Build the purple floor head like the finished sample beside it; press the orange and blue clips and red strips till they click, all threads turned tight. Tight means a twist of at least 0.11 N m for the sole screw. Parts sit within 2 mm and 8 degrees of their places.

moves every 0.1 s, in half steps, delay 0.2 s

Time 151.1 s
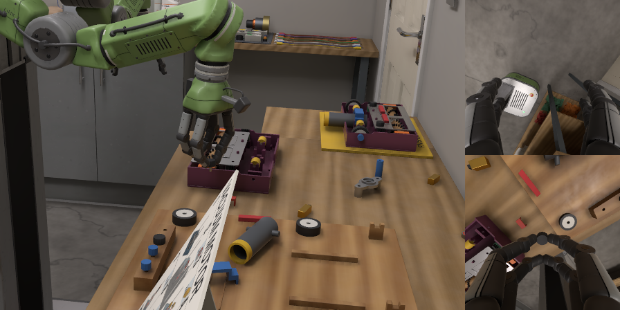C520 R493594529494600504438499422014t519485646i518515646m482506643r482495643e423546544 L434601727500600500596500529126t518574647i518426647m482426647r482574647e424556653

R515512547502462504500
R515512547502462502500i501477490
R513510547502462502500i501477490
R513512549502462502500i501477490
R513512549502460502500i501477490
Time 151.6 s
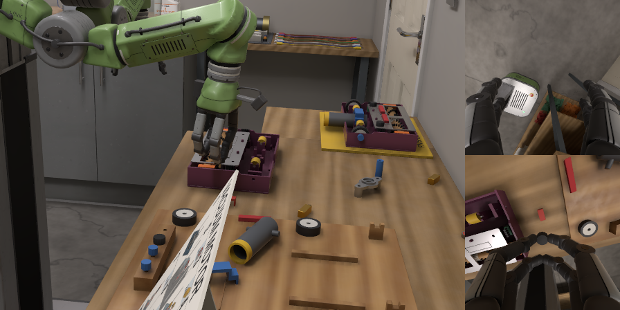C520 R496597542489599502470498405014t519485646i518515646m482506643r482495643e427546546 L434601727500600500596500529126t518574647i518426647m482426647r482574647e424556653

R513512547502460502500i501477490
R513510547502462502500i502477490
R513510547502462502500i502477490
R513512547502462502500i502477490
R512512545502464502500i502477490
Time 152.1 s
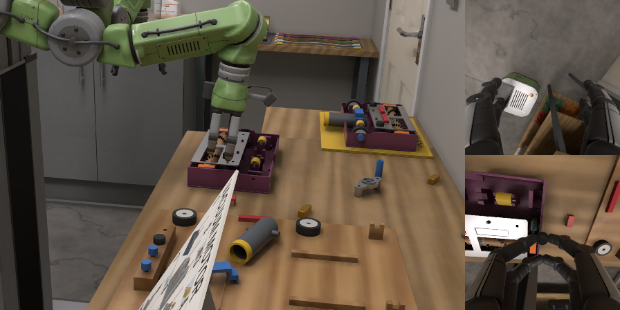C520 R500601555486599498506499400014t519485646i518515646m482506643r482495643e432545549 L434601727500600500596500529126t518574647i518426647m482426647r482574647e424556653

R510508542502468502500i502477490
R505506524500480502500i502477490
R500504506i502477490
R498504498i502477490
R498504498502500498500i502477490
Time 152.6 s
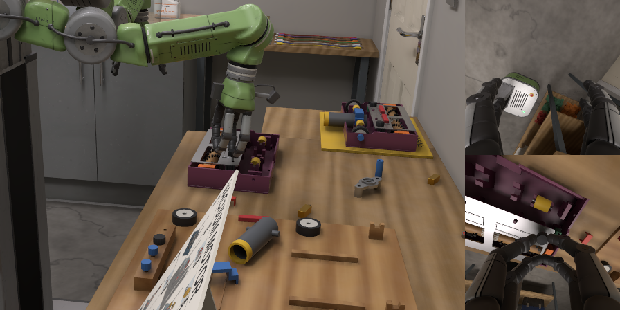C520 R502603563485599495529500404014t519485646i518515646m482506643r482495643e436545551 L434601727500600500596500529126t518574647i518426647m482426647r482574647e424556653

R498504498i502477490
R498504498i502477490
R498506498i502477490
R498506500i502477490
R498506500i502477490
